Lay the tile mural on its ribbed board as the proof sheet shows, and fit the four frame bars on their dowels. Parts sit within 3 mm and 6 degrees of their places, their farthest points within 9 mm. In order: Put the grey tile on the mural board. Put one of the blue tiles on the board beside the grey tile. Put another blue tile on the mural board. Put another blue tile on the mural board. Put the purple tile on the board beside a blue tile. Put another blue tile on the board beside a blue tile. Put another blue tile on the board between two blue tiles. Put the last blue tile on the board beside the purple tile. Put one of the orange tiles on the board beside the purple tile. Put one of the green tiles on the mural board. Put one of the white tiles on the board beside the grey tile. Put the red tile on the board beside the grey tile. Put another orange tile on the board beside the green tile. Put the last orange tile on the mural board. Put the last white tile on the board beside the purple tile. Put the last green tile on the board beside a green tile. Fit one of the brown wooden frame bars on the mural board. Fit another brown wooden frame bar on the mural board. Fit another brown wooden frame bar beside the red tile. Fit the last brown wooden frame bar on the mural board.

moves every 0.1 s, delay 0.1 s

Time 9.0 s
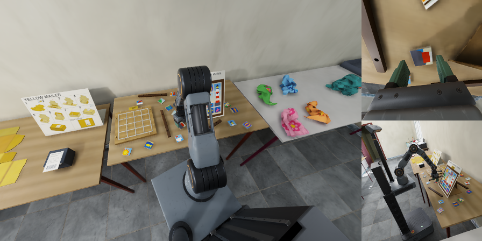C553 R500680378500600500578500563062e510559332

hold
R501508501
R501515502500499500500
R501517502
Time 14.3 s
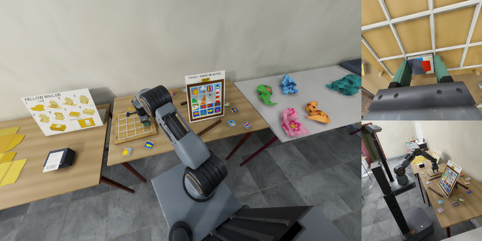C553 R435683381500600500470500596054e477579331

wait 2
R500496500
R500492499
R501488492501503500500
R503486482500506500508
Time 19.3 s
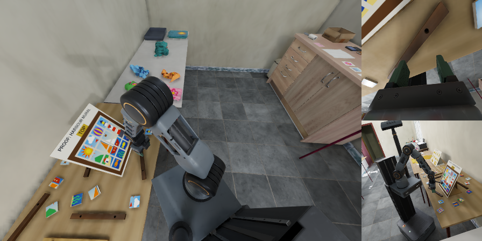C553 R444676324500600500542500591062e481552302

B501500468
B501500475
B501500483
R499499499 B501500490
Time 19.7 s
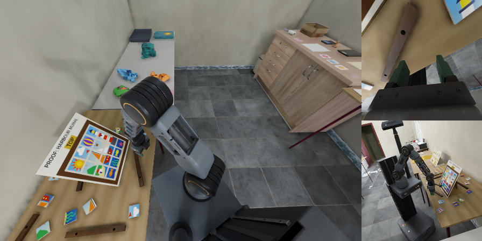C553 R444676324500600500542500591062e480552302

B502500496
B509500497
B520500495
R499501502 B532500490
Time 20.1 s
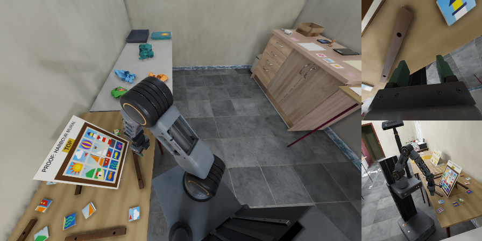C553 R443675324500600500542500591062e480552303

B542499485
B551499482
B558499481
B564499481
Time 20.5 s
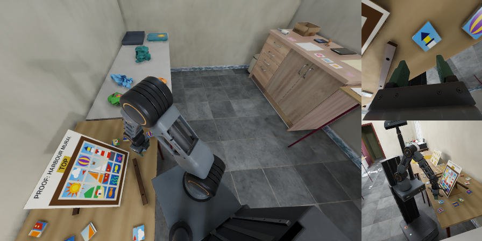C553 R444676324500600500542500591062e482552299

B567499479
B568499479
B566498479
R501500500 B563499480
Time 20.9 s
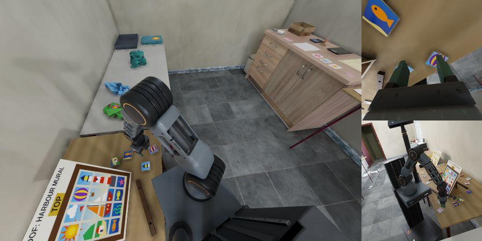C553 R444676324500600500542500591062e482552299

B558499484
B551499486
B542499486
B531499491
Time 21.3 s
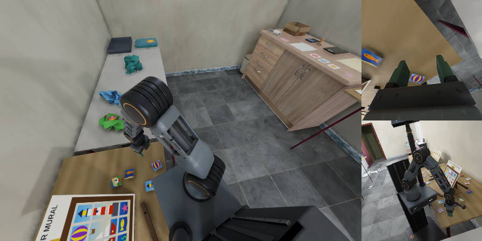C553 R444676324500600500542500591062e482552300

B520500495
B509500499
hold
hold
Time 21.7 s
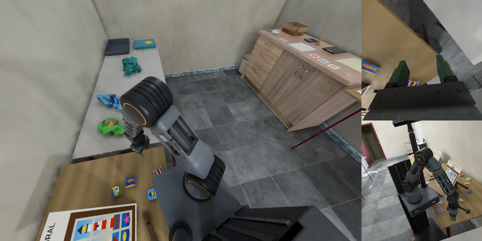C553 R444676324500600500542500591062e481552302

hold
hold
R499499498
R496499494499502499500
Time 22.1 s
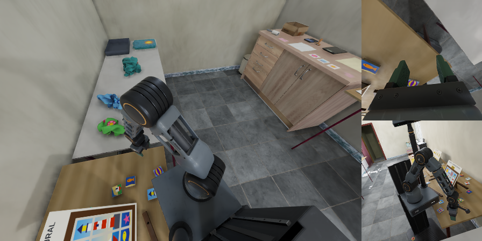C553 R444676324500600500542500591062e481552302

R486498483498506496500
R476498471497510494500
R465498458495514492500
R458499450494516491500
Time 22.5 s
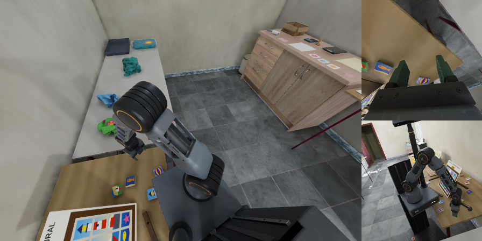C553 R437675315506600496551500586062e477553299

R454499446493516491500
R454499444493515492500
R455499443492515493500
R456500443492514494500
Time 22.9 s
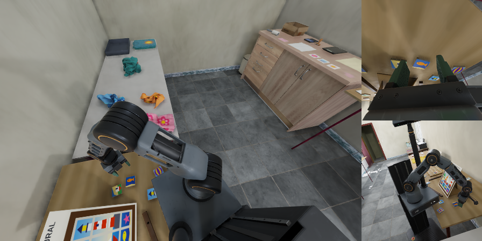C553 R418675291517597485569499572062e466561290

R457500442493513495500
R458500440493513496500
R460501439492512496500
R462504439492511496500
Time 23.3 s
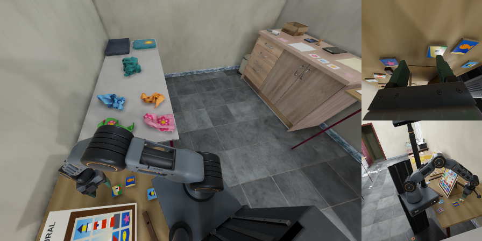C553 R400675266521594471582499557062e456571280

R466507442493510497500
R472508448494509498500
R481507464496507499500
R490506480
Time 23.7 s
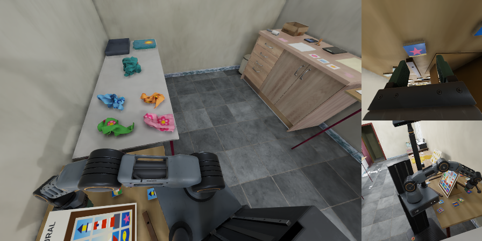C553 R388677243521589461589499546062e449586271

R496504492
hold
hold
hold
hold
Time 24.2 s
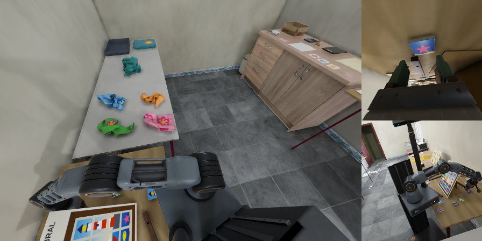C553 R386679239520589460590500544062e448590268

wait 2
R503507502
R507514502
R506517502
R502513501499500500481
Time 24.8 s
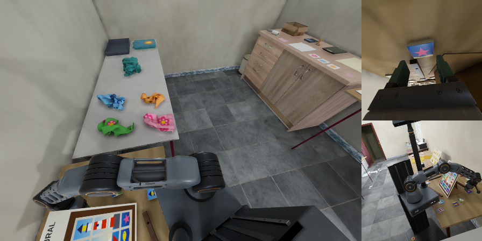C553 R387682240520589459590500544062e448590269

R500508500
R500504500
hold
hold
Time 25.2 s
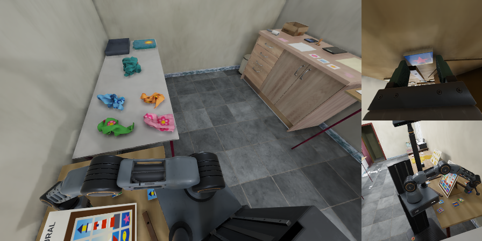C553 R388686240520589459590500544056e447593269

hold
hold
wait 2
R501493502
R501483506501499500500
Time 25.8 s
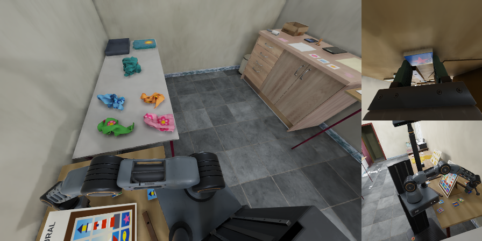C553 R388686240520589459590500544048e447593269

R503470519501495500500
R507461533500490500500
R512457547500486500500
R517458554500483499500
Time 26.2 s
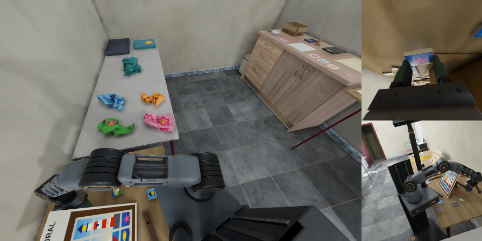C553 R390672250523589461585501553048e451581275

R524463555500481499500
R532469550500481499500
R544472537501483499500
R553475521501486499500
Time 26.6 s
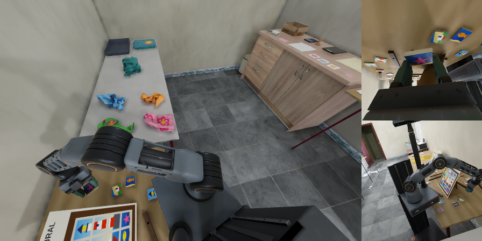C553 R398659270532589467571501571048e456572281

R558481501500491500500
R559490485500497500500
R557499471500503499500
R553506463500507499500
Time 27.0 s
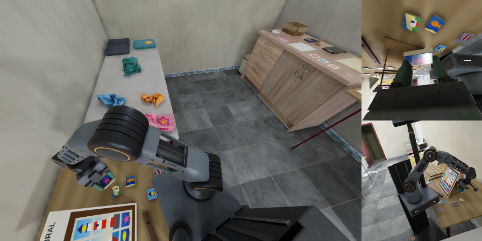C553 R421651272535589472561501579048e471554281

R549513458499510499500
R545519456499513500500
R541525455500516500500
R537529455500518500500
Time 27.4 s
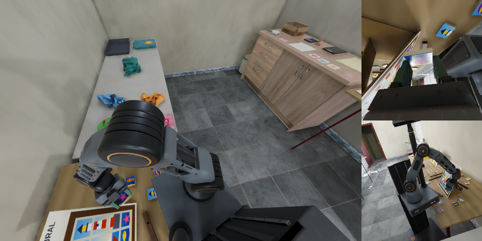C553 R443656256532589468571500570048e482546275

R531532459499518500500
R525532465499517500500
R516524477499513500500
R509514488500508500500
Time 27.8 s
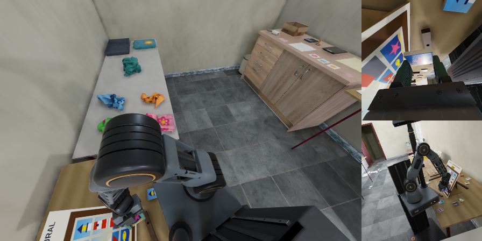C553 R456668239523589461586500550048e481547267

R503506496
hold
hold
hold
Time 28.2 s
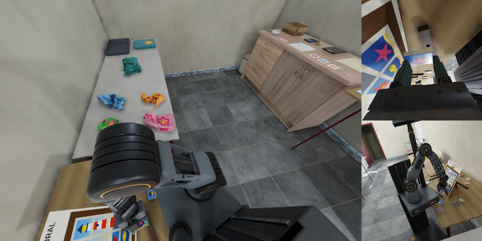C553 R458672236520589459590500544048e479549265

hold
B495500502
B486500505
B475500509
B465500512
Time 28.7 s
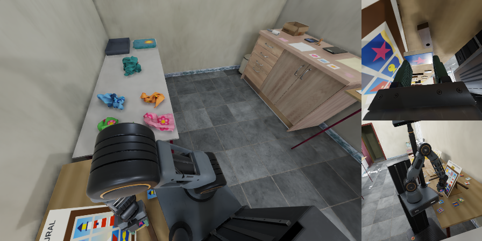C553 R459672236520589459590500544048e480549265

B456499515
B448499518
B441499520
B436499520
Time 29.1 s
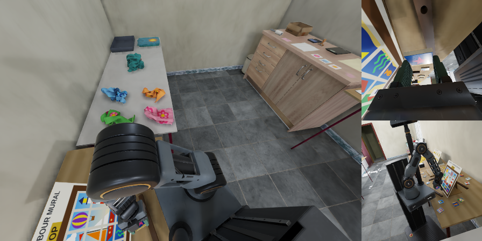C553 R458672236520589459590500544048e481549262

R501500499 B433499522
B431498523
B430498523
B431498522
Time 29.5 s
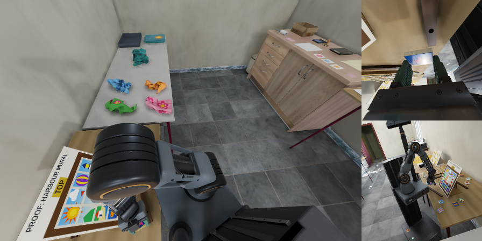C553 R459672236520589459590500544048e479549265

B435499520
R500499501 B439499519
B445499518
B452499516
